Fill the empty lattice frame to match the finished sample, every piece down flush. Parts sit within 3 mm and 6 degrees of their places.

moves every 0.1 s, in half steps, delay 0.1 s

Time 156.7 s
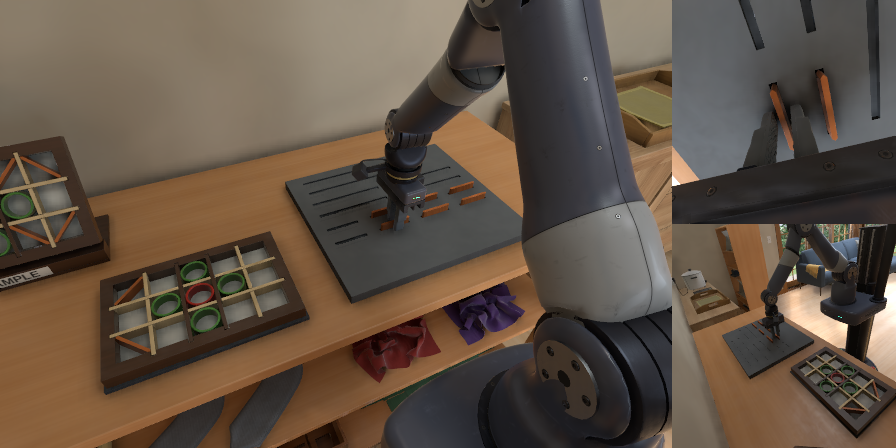C543 R530640405500600500460500592013e543513356

hold
hold
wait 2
R500498498
R500486498
R498470498
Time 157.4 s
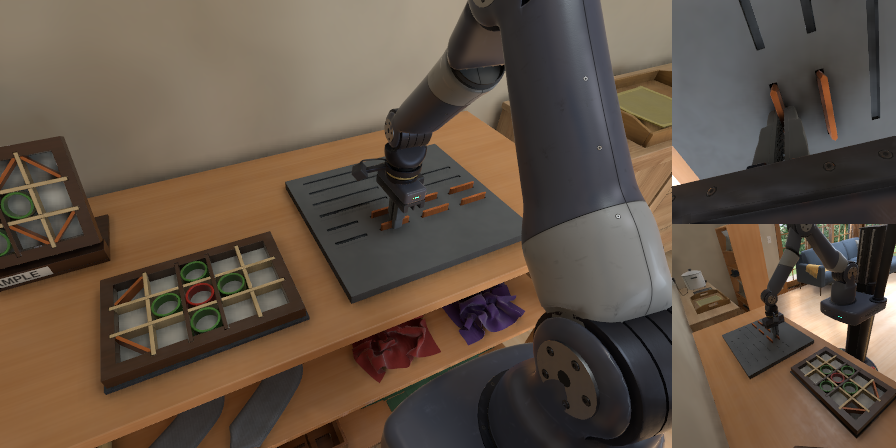C543 R530640405500600500460500592005e543513356

R487454493
R468448487500502500500
R437456478500506500500
R411470467498510502500
R398484462500514502500
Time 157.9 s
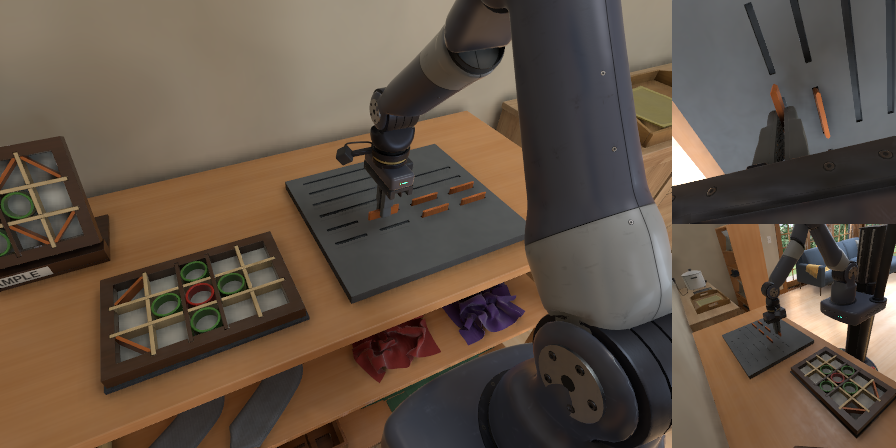C543 R520629401500600500463500593005e541507349

R395494464500518500500
R397498464500520500500
R398500462500522502500
R398500462500520502500
R396500462500520502500
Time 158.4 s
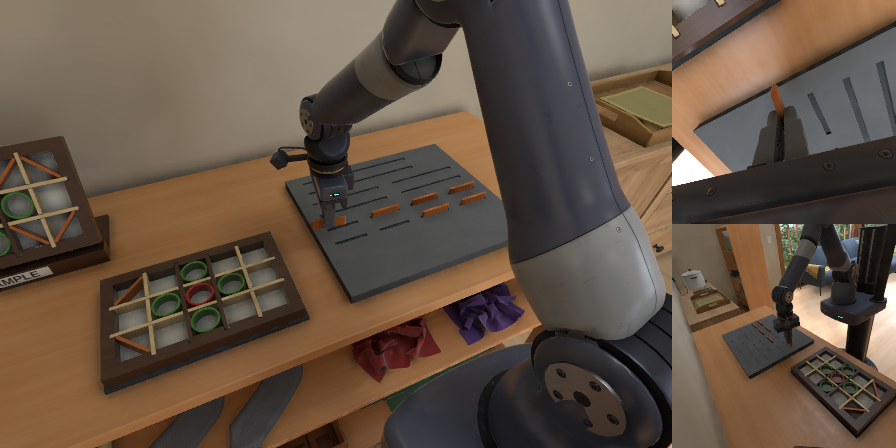C543 R489628390500600500482500598005e524509342

R398498462500520502500
R398498462500520502500
R400498463500520500500
R398500462500520500500
R398498462500520502500
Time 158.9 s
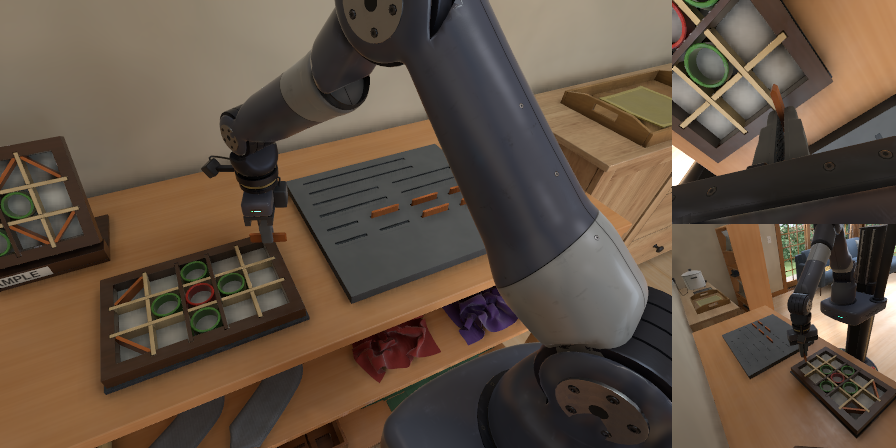C543 R463628381501600500499500600005e512513338

R398498462500522502500
R398498462500522502500
R396498462500520502500
R399502465500520500500
R403508466500520500500
